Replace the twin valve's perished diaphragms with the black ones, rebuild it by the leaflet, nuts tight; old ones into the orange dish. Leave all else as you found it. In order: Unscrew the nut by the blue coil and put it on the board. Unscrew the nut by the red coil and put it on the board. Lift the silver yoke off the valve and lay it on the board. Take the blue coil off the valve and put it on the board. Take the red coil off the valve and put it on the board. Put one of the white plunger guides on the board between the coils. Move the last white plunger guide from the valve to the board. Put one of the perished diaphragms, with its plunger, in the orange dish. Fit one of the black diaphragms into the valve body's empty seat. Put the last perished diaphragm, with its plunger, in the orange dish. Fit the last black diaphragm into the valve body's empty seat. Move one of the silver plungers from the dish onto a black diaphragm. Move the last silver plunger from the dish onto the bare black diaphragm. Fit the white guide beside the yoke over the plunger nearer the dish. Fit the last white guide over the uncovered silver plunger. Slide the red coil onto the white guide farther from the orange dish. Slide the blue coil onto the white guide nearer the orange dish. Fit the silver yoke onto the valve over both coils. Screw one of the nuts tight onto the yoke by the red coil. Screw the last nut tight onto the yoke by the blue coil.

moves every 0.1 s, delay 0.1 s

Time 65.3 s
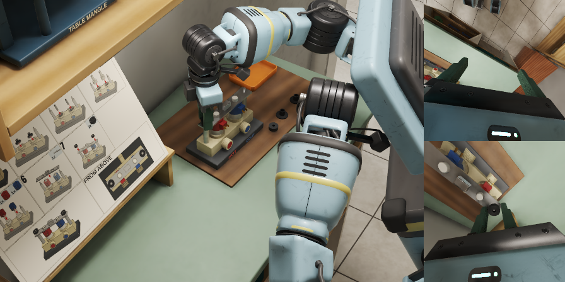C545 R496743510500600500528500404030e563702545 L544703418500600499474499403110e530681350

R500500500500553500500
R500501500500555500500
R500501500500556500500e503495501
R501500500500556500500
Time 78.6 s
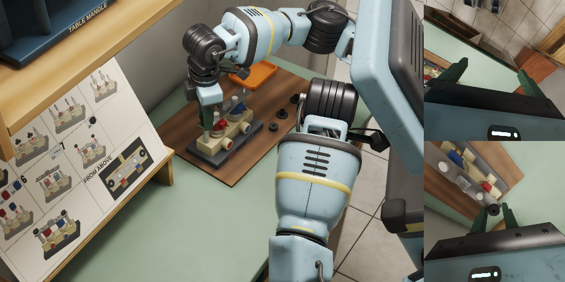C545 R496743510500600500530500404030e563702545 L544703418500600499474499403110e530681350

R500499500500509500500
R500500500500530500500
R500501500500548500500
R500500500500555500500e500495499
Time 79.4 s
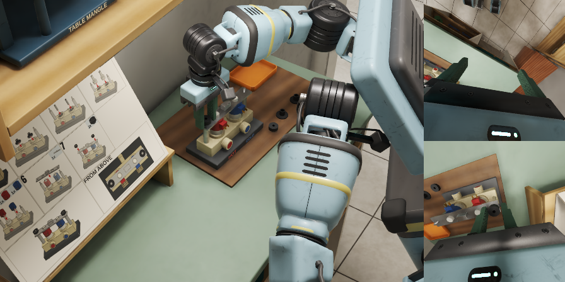C545 R496743511500600500419500441030e564700545 L544703418500600499474499403110e530681350

R500500500500555499500e500494498
R500500500500555500500
R500500500500556500500
R500501500500556500500
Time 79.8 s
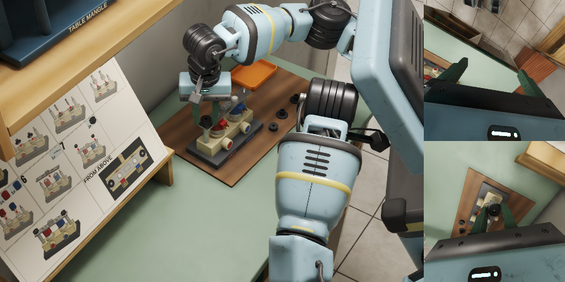C545 R496743511500600500400500510030e564698545 L544703417500600499474499403110e530681350

R500500500500556500500
R500500500500556500500
R500500500500547500500e501494499
R500500500500526500500
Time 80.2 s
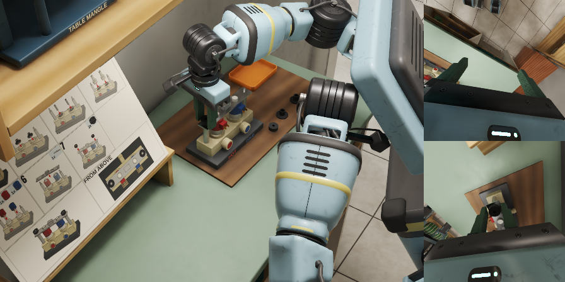C545 R496743511500600500440500580030e564698544 L544703418500600499474499403110e530681350

hold
hold
R500500500500500500489
hold
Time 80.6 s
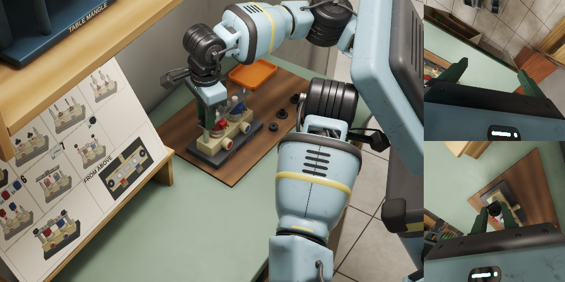C545 R496743511500600500452500587026e564696544 L544703418500600499474499403110e530681350

hold
hold
R500500500500491500500
R500500500500470500500
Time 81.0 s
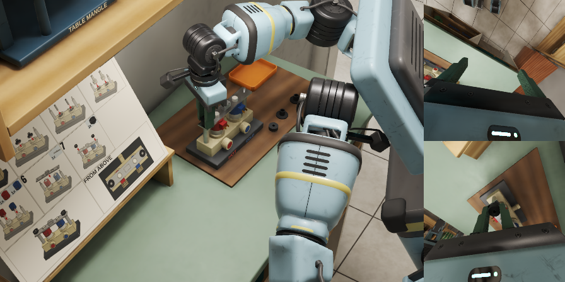C545 R496743511500600500447500585023e564696544 L544703418500600499474499403110e530681350

R500500500500452500500
R500500500500445500500
R500500500500445500500
R500500500500444500500
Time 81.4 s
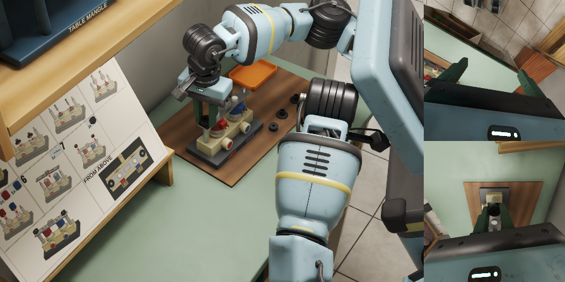C545 R496743511500600500403500525023e564699545 L544703418500600499474499403110e530681350

R500500500500444500500e501502501
R500500500500444500500
R500500500500444500500
R500500500500444500500
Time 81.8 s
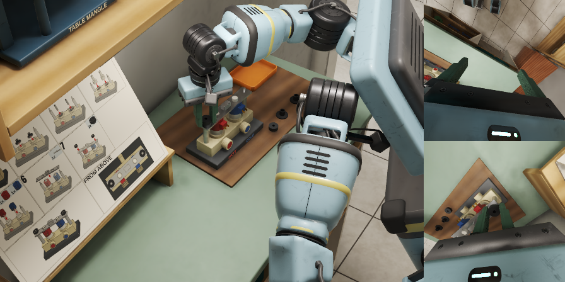C545 R496743511500600500412500453023e564699545 L544703417500600499474499403110e530682350

R500500500500444500500
R500500500500444500500
R500499500499445500500e501500501
R500499500500445500500
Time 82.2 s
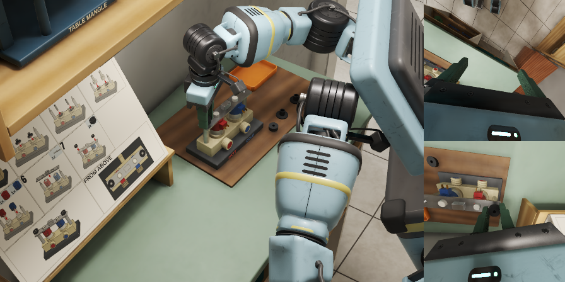C545 R496743511500600500476500403023e563701545 L544703418500600499474499403110e530681351

R500499500500453500500
R500500500500474500500
R500500499500493500510
R500500499500499500506
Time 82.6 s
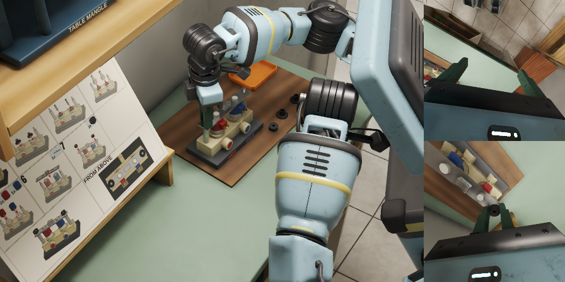C545 R496743511500600500529500404024e563702545 L544703418500600499474499403110e530681350

hold
hold
R500500501500509500500
R500500501500531500500
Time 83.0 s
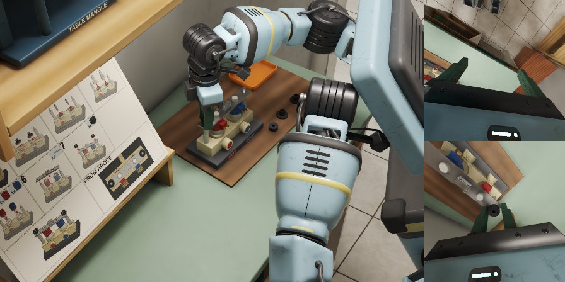C545 R496743510500600500528500404029e563702545 L544703418500600499474499403110e530681350

R499500500500548500500
R500500500500554500500
R500500500500556500500e501495500
R500500500500556500500
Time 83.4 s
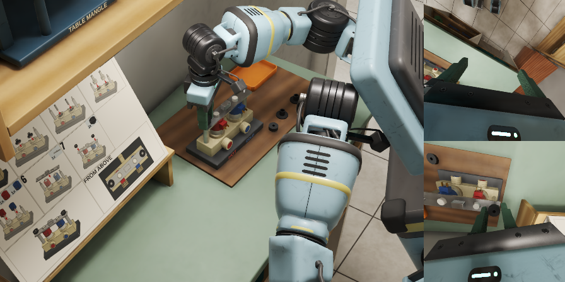C545 R496743511500600500459500409029e563701545 L544703418500600499474499403110e530681350

R500500500500555500500
R500500500500556500500
R500500500500556500500
R500500500500555500500e502494500
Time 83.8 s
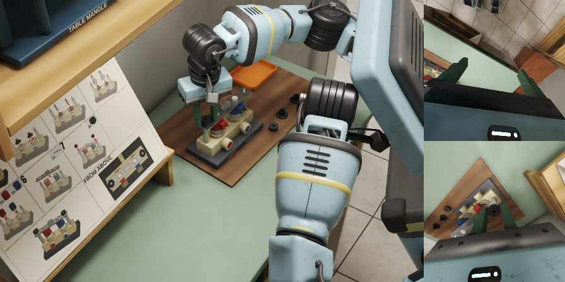C545 R496743511500600500405500469029e563700545 L544703418500600499474499403110e530681350

R500500500500555500500
R500499500500556500500
R500500500500556500500
R500500500500556500500
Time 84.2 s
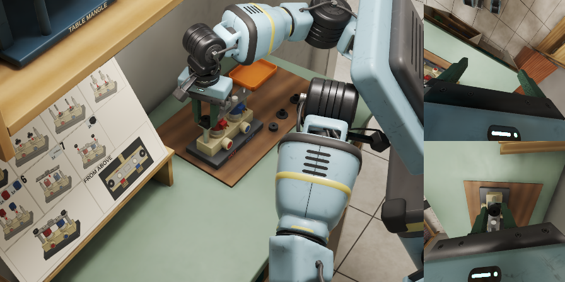C545 R496743511500600500413500550029e564698544 L544703418500600499474499403110e530681350

R500500500500547500500
R500500500500526500500
hold
hold
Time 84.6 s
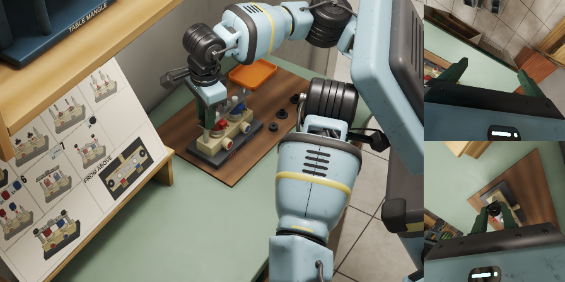C545 R496743511500600500451500587029e564697544 L544703418500600499474499403110e530681350

R500500500500500500490
hold
hold
hold
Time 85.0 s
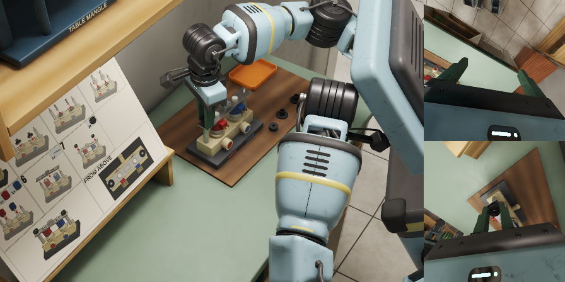C545 R496743511500600500452500587023e564697544 L544703418500600499474499403110e530681350

R500500500500491500500
R500500500500470500496
R500500500500452500500e501502501
R500500500500445500500
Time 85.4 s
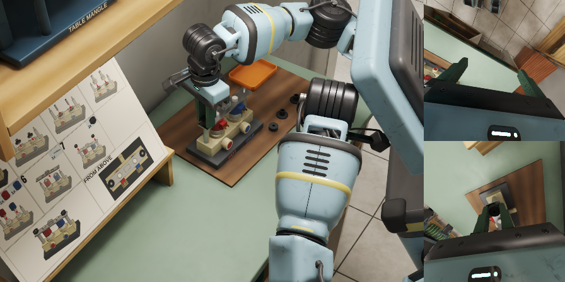C545 R496743511500600500428500569023e564698544 L544703418500600499474499403110e530681350

R500500500500444500500
R500500500500444500500
R500500500500445500500
R500500500500444500500e501501501
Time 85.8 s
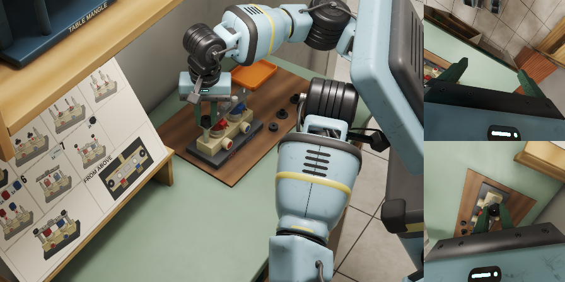C545 R496743511500600500400500493023e564699545 L544703418500600499474499403110e530681350

R500500500500444500500
R500499500500444500500
R500499500500444500500
R500499500500444500500
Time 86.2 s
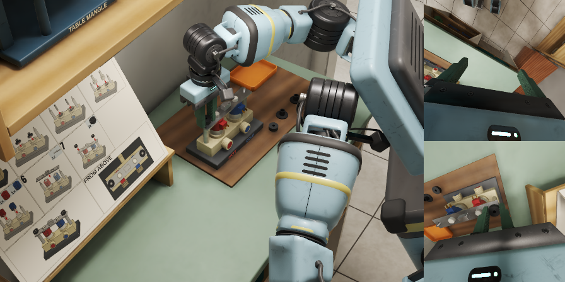C545 R496743511500600500438500421023e563700545 L544703418500600499474499403110e530681350

R500499500500445500500
R500499500500444500500e499499499
R500499500500452500500
R500499500500475500500
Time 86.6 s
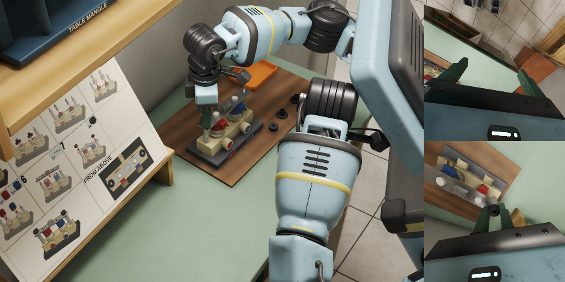C545 R496743511500600500522500403023e563701545 L544703418500600499474499403110e530681350

R500499500500492500500
hold
hold
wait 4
R500498500500500500510
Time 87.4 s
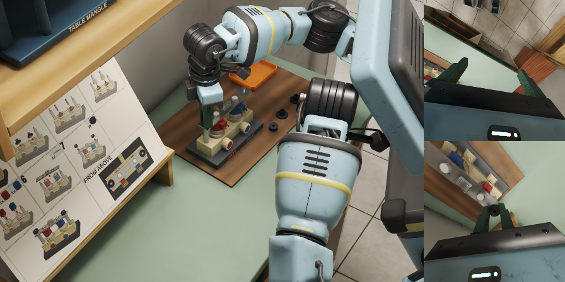C545 R496743511500600500529500404023e563701545 L544703418500600499474499403110e530681350

R500498500500500500507
hold
hold
R500501500500509500500
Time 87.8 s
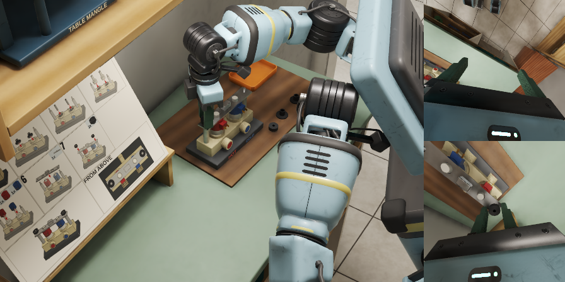C545 R496742511500600500529500404030e563701545 L544703418500600499474499403110e530681350

R500501500500530500500
R500501500500548500500
R500500500499555500500
R500500500499555500500
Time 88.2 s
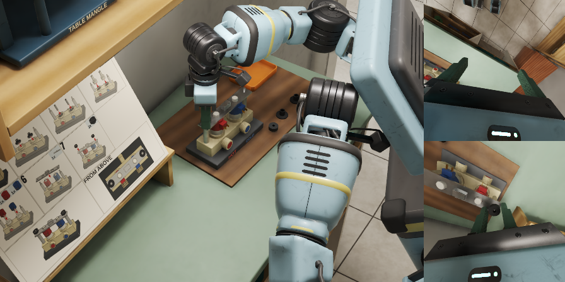C545 R496742511500600500489500401030e563701545 L544703418500600499474499403110e530681350

R500500500500555499500
R500500500500556499500e501495499
R500500500500556500500
R500499500500555500500
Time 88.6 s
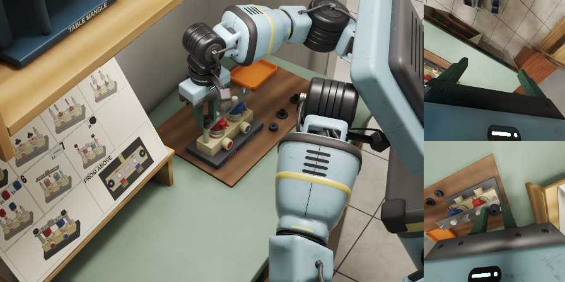C545 R496742511501600500419500441030e563700545 L544703418500600499474499403110e530681350

R500500500500555500500
R500500500500556500500
R500500500500556500500e502494500
R500500500500556500500
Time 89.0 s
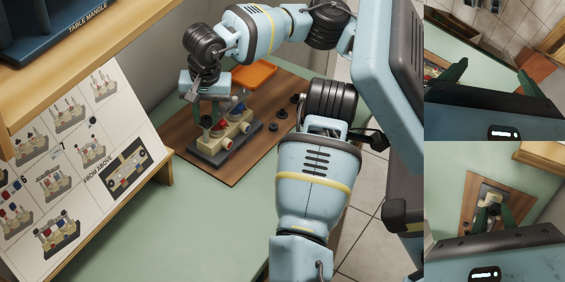C545 R496742511500600500402500520030e564699545 L544703418500600499474499403110e530681350

R500500500500556500500
R500500500500547500500
R500500500500525500500
R500500500500508500500
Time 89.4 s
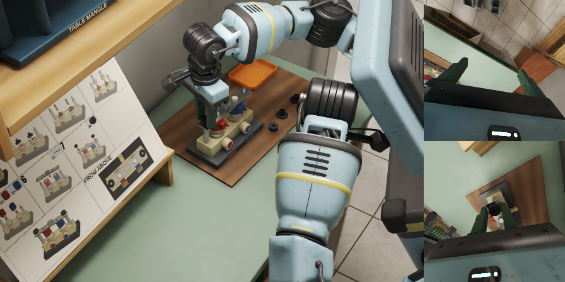C545 R496742511500600500446500584030e564697544 L544703418500600499474499403110e530681350

hold
R500500500500500500489
hold
hold
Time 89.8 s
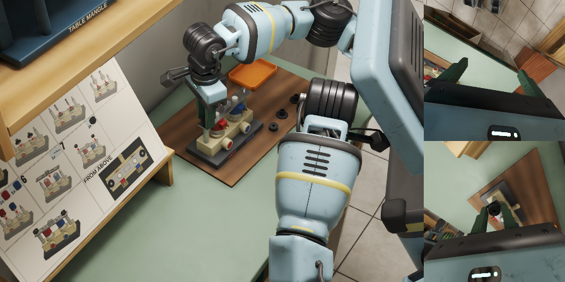C545 R496742511500600500452500588027e564697544 L544703418500600499474499403110e530681350

hold
R500500500500491500500
R500500500500469500500
R500500500500452500500
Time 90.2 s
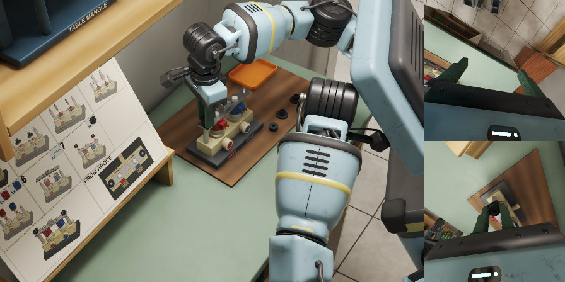C545 R496742511500600500448500585024e564697544 L544703418500600499474499403110e530681350

R500500500500446500500e500501500
R500500500500444500500
R500500500500444500500
R500500500500444500500
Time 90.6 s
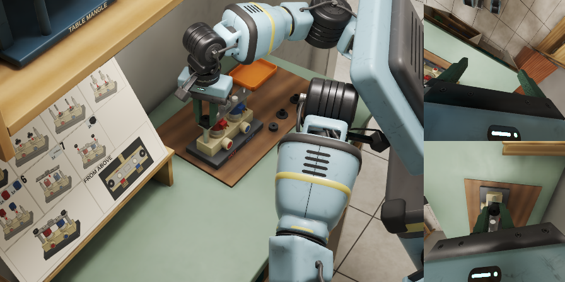C545 R496742511500600500403500525024e564698544 L544703418500600499474499403110e530681350

R500500500500444500500
R500500500500444500500
R500500500500445501500
R500500500500445501500e500500501
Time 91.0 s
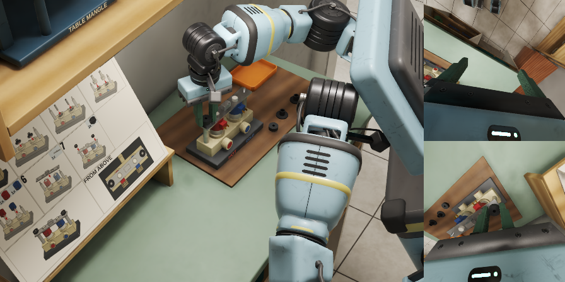C545 R496742511500600500417500444024e563700544 L544703418500600499474499403110e530681350

R500500500500444500500
R500500500500444500500
R500500500500444500500
R500499500500453500500
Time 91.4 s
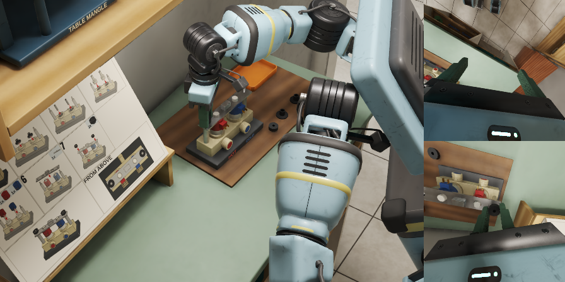C545 R496742511500600500486500401024e563701545 L544703418500600499474499403110e530681350

R500498500500474500500
R500497500
hold
hold
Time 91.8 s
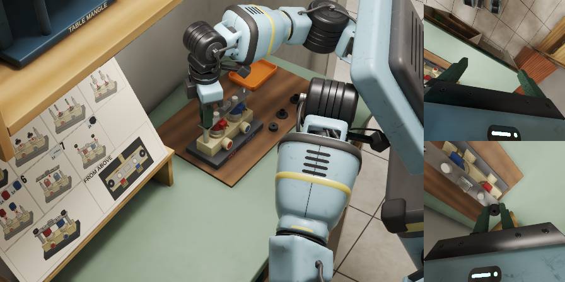C545 R496741511500600500529500404024e563702545 L544703418500600499474499403110e530681350

hold
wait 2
R500501499
hold
R500501500
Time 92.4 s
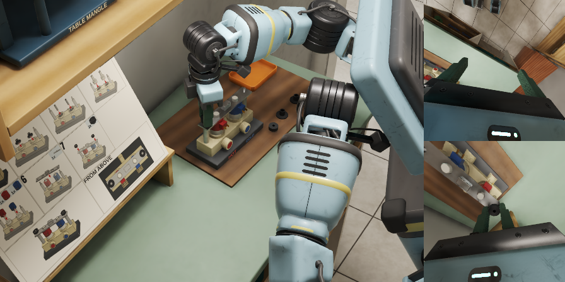C545 R496741511500600500528500404024e563701545 L544703418500600499474499403110e530681350

hold
hold
R500496500
R501492499500501500500
R504490495500507500500
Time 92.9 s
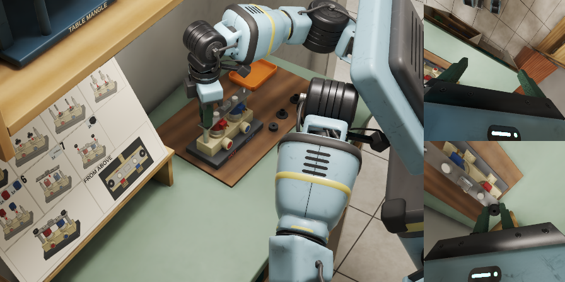C545 R496741511500600500528500404024e563701545 L544703418500600499474499403110e530681350

R508492491500514500500
R513496485500518500500
R517502480500519499500
R518511478500518499500e502501503
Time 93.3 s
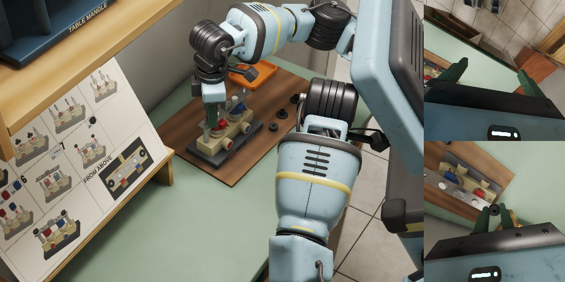C545 R500738505500600500507500400024e564700545 L544703418500600499474499403110e530681350

R518520479500518500500e503502505
R516527482499519500500e501508505
R513530486499519499500
R509533490500518499500
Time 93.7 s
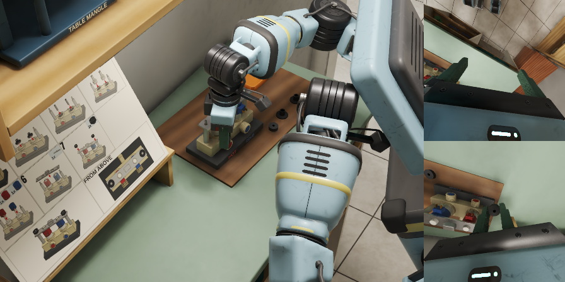C545 R507747497500600500479500402024e565701547 L544703417500600499474499403110e530681350

R506534492500518500500
R504533495499518500500
R502530497499518500500
R501525498500519500500
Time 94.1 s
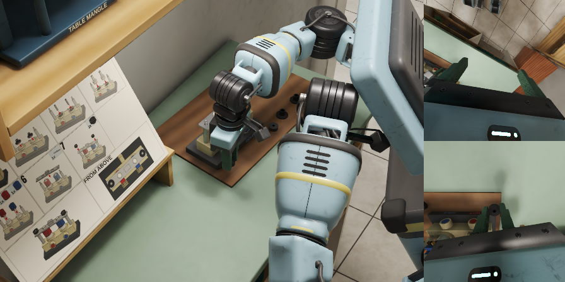C545 R510762494500600500454500411024e564708548 L544703418500600499474499403110e530681350

R501520499500517500500
R500514500500510500500
R500511500
R500507500
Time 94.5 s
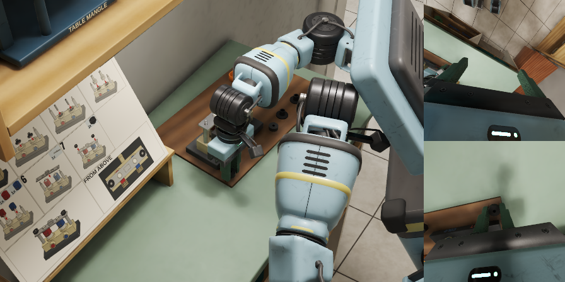C545 R510770494500600500437500423024e564712548 L544703418500600499474499403110e530681350

R500505500
hold
hold
hold
R500501500500500500510
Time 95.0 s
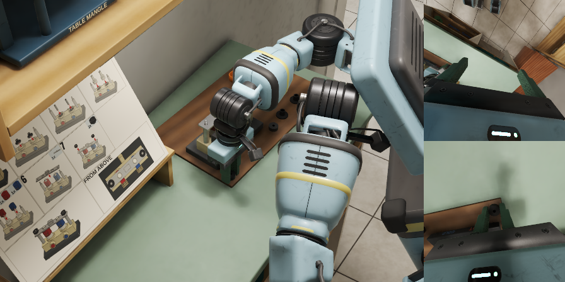C545 R510771494500600500437500422024e564713548 L544703418500600499474499403110e530681350

R500501500500500500508
hold
hold
R500496500
R500490500
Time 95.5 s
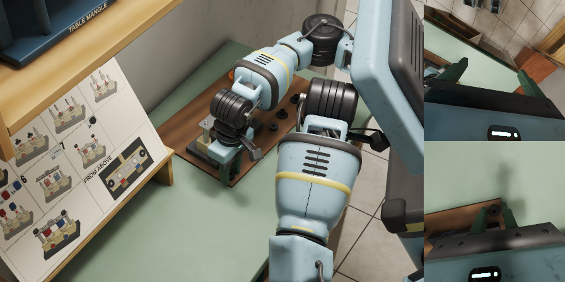C545 R510772494500600500437500422032e564713548 L544703418500600499474499403110e530681350

R500479502
R500468506
R499459512e506477505
R498453520
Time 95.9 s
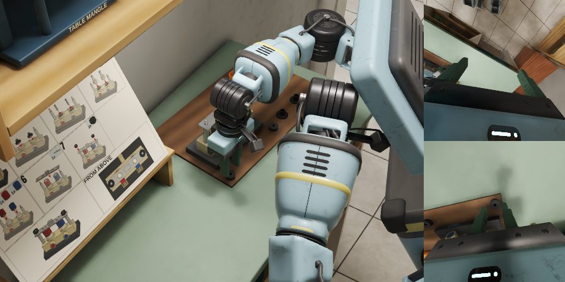C545 R510763495500600500437500422032e564710549 L544703418500600499474499403110e530681350

R497454528
R497458535
R496465542
R496474546
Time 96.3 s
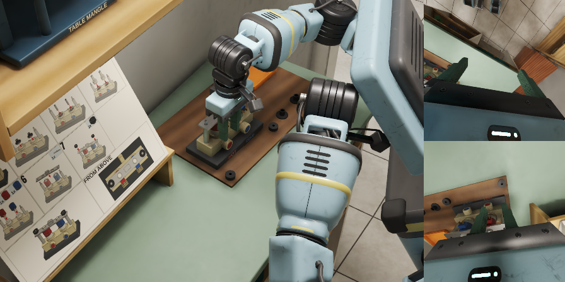C545 R509743506500600499437500422032e569700552 L544703417500600499474499403110e530681350

R496487542
R497501531
R498509519
R499511508
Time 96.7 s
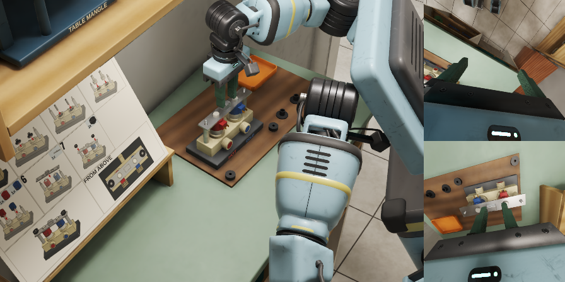C545 R508737523500600499437500422032e574699558 L544703418500600499474499403110e530681350

R500507501
R500503499
hold
hold
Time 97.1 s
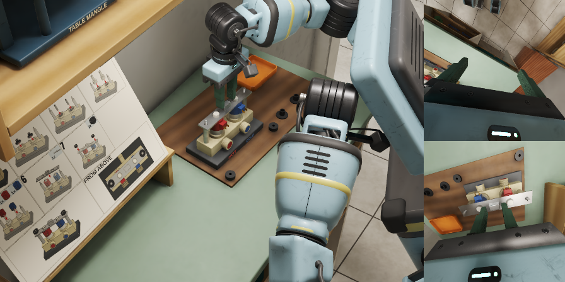C545 R508740525500600499437500422032e575701559 L544703418500600499474499403110e530681350

R500501500
R500503500
R500506500
R500509500
R500509500
